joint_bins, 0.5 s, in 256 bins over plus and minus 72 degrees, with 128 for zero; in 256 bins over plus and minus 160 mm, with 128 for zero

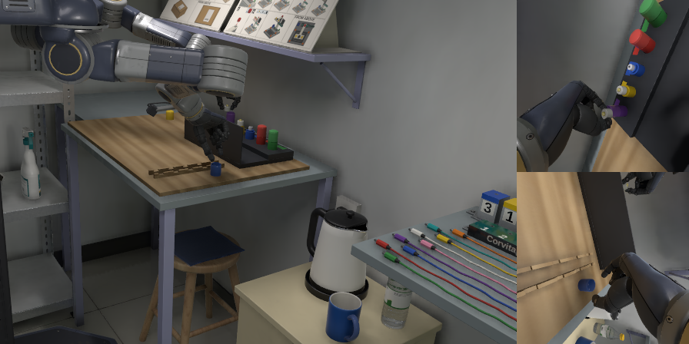R joints 34 88 -111 115 32 -65 53, 473 -91 913, 27 -32 -91, 77 64 0, 26, tips 15 19 124, 15 75 125, 6 43 74, -10 40 66, -21 39 60. L joints 31 98 -109 74 61 -50 32, 667 211 965, 15 39 -91, -94 35 0, 8, tips 15 -29 124, 15 -61 126, 7 -44 65, -10 -40 57, -21 -41 52. Torso joints 578. Base. Camera -172 -1325 1368, 51 79 -34, 85 -51 8

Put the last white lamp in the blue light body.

128 128 128 128 128 128 128 67 128 128 128 128 128 128 128 128 128 128 128 128 128 128 128 100 121 128 106 126 121 133 0 128 128 128 128 128 128 128 127 127 128 127 127 128 127 127 127 128 128 128
